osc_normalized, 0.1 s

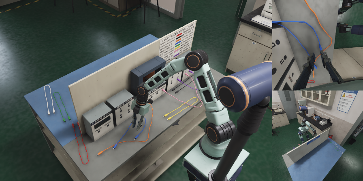R 472 143 912, -4 26 -97, -98 -18 0, 24. Base. Camera -171 751 2096, 52 -49 -70, -68 -73 0

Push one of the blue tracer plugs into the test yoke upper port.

[-0.008, 0.014, -0.050, -0.004, -0.004, 0.044, 0.66, 0.000, 0.000, 0.000]
